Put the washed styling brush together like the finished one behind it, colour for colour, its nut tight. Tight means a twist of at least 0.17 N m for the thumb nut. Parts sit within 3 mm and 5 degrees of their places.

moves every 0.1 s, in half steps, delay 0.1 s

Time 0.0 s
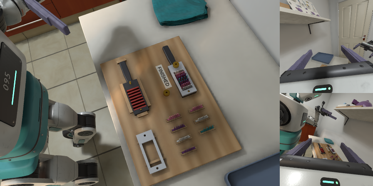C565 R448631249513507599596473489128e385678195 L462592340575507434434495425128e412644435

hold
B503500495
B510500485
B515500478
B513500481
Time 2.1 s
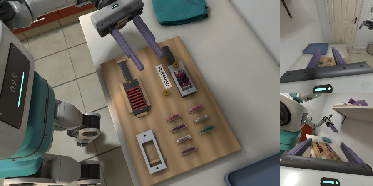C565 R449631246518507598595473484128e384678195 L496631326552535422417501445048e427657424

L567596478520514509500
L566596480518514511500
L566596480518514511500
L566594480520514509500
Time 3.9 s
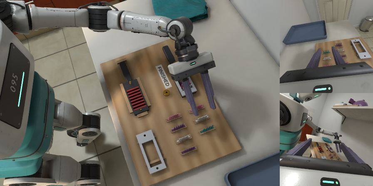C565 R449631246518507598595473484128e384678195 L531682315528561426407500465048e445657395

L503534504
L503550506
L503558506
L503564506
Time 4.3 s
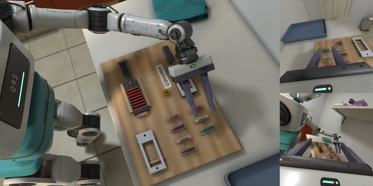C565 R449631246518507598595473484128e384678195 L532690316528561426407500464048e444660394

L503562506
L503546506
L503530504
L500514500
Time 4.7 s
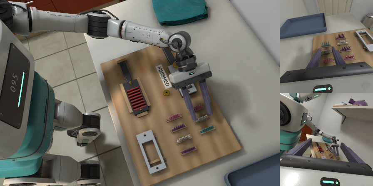C565 R449631246518507598595473484128e384678195 L532702317528561426407500465048e443663392

hold
L500500500
L500500502502500502482
hold
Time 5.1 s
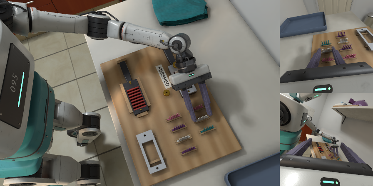C565 R449631246518507598595473484128e384678195 L532703317528561426407500464048e443663392

L500500500500500500500
hold
hold
hold
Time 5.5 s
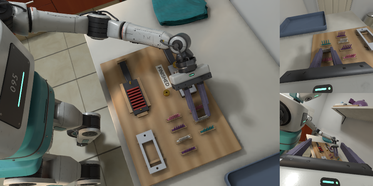C565 R449631246518507598595473484128e384678195 L532703317528562426407500464034e443663392

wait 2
L500482500
L498460500
L483442505e493496523
L461440510e482504543
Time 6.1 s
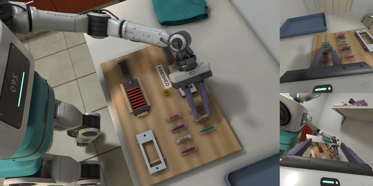C565 R449631246518507598595473484128e384678195 L532697317528562427407500464034e443662395

L432462517e465518562
L410486522
L401500525
L400502523
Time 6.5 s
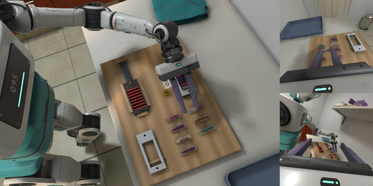C565 R449631246518507598595473484128e384678195 L516690321529562427407501464034e432667410

L400502523
L400502523
L401502525
L402502523
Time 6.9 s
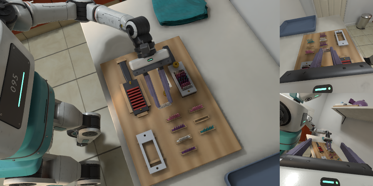C565 R449631246518507598595473484128e384678195 L494690327529562427407501464034e417669424

L412514520
L431528513
L462536504500502502500
L488534498
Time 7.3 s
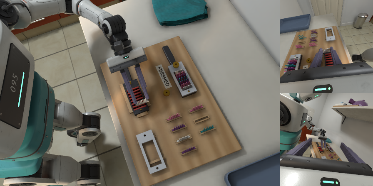C565 R449631246518507598595473484128e384678195 L477694330528562427407500464034e406669431

L500522498
hold
hold
hold
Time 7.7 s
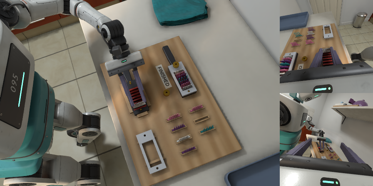C565 R449631246518507598595473484128e384678195 L477698330527562427406500465034e405670431

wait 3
L500502500
L500506500500500498500
L500510500
L500512502
L500512502
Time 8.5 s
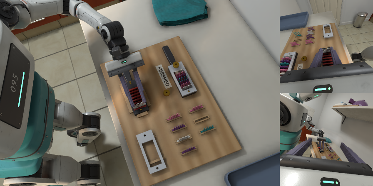C565 R449631246518507598595473484128e384678195 L477699330528562427406500465034e404671431

L500510500
L500506500
hold
hold
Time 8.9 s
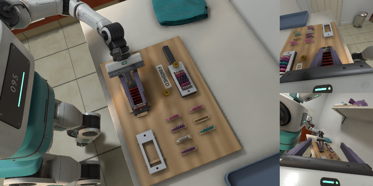C565 R449631246518507598595473484128e384678195 L477701330528562427406500465034e404671431

L500500500500500500514
hold
hold
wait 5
L498480502
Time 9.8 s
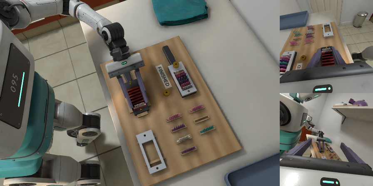C565 R449631246518507598595473484128e384678195 L477701330528562427406500465048e404671431

L503460504
L525452494498500500500
L554456482496500499500
L578474470493500497500
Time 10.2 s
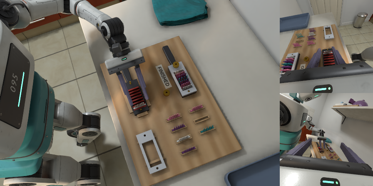C565 R449631246518507598595473484128e384678195 L480693329528561426406500465048e410670428

L589494462493500497500
L591506462494498499500
L588514464496498499500
L567516474
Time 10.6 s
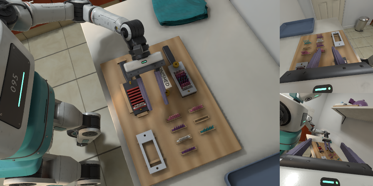C565 R449631246518507598595473484128e384678195 L499692322529557423406499465048e424672416

L544514485
L521510495500498498500
hold
hold
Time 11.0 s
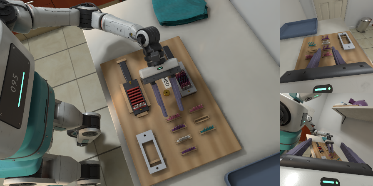C565 R449631246518507598595473484128e384678195 L508694319529557423407500464048e427672412

L500500500
hold
hold
L500518500
L500536500
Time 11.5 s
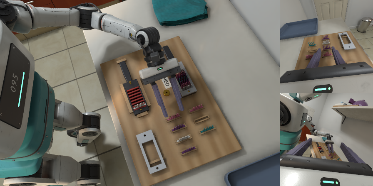C565 R449631246518507598595473484128e384678195 L508694319530556423407500464048e427672412

L500540500498500500500
L500532500
L500518502
hold
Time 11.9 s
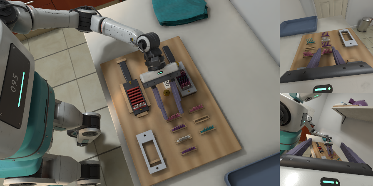C565 R449631246518507598595473484128e384678195 L508702319530556423407500464048e425675411

hold
L500500500500500500482
hold
hold
hold
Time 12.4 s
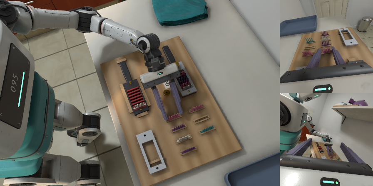C565 R449631246518507598595473484128e384678195 L507702319530556422407500464036e425675411

hold
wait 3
L500480500
L498460502
L484444513
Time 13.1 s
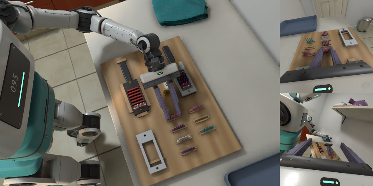C565 R449631246518507598595473484128e384678195 L508699319530556422407500464034e425674412

L464440526
L442460545
L424488556
L416502559
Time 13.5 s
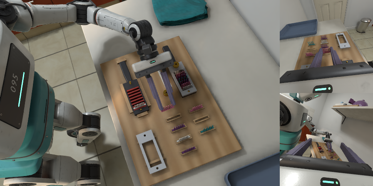C565 R449631246518507598595473484128e384678195 L498690326530556423407500464034e417671423

L415506554e418492557
L419516529
L428526503
L454534489
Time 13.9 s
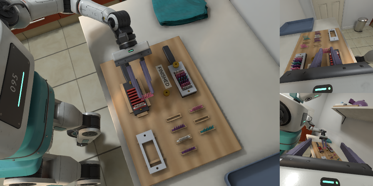C565 R449631246518507598595473484128e384678195 L480692335530556423407500464034e401669433

L480532487
L495520491
L498508498500502500500
hold
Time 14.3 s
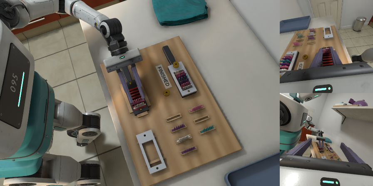C565 R449631246518507598595473484128e384678195 L476697333530556422407500464034e399671433

L500500500
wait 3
L502502500
L502506498
L500510498
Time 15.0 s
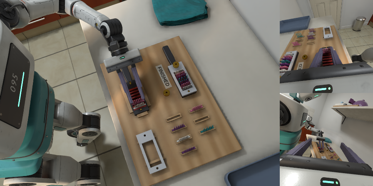C565 R449631246518507598595473484128e384678195 L476698333529556422406500465034e399671433

L500512500
L500512500
L500512500
L500514500
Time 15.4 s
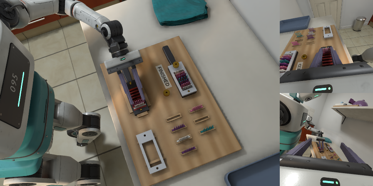C565 R449631246518507598595473484128e384678195 L476699332530555422406501465034e398671432

hold
hold
hold
hold
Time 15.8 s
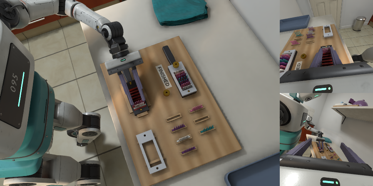C565 R449631246518507598595473484128e384678195 L476701332529556422406500465034e398672432

hold
hold
L500500500500500500514
hold
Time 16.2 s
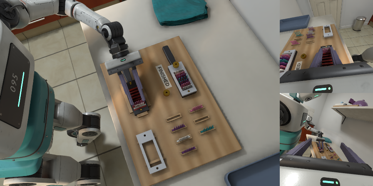C565 R449631246518507598595473484128e384678195 L476701332529556422406500465034e398672432

hold
hold
hold
hold
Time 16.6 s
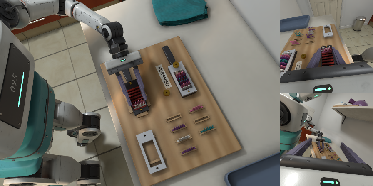C565 R449631246518507598595473484128e384678195 L476701332529556422406500465048e398672432

hold
hold
hold
hold
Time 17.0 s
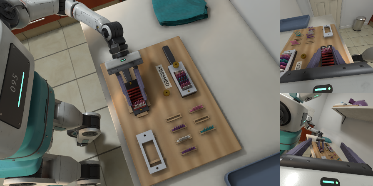C565 R449631246518507598595473484128e384678195 L476701332529556422406500465048e398672432

hold
hold
L498480502
L501458504
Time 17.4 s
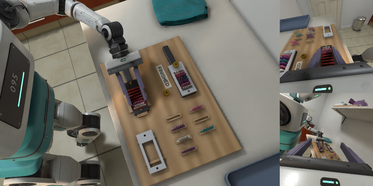C565 R449631246518507598595473484128e384678195 L476699332529556422406500465048e399671432

L517442493
L537440478
L561464460
L579492445
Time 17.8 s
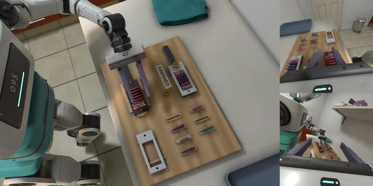C565 R449631246518507598595473484128e384678195 L483688328529556422406500465048e409671428

L588504438
L588508438500498498500
L584514443
L579520447
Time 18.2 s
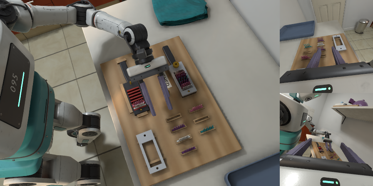C565 R449631246518507598595473484128e384678195 L502690315529555422406500465048e426673412

L561522460
L539522476
L519514491
hold
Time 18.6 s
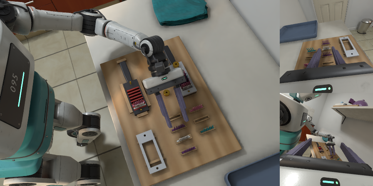C565 R449631246518507598595473484128e384678195 L511694308529555422406500465048e432672404

hold
hold
hold
L500518502
L500536502
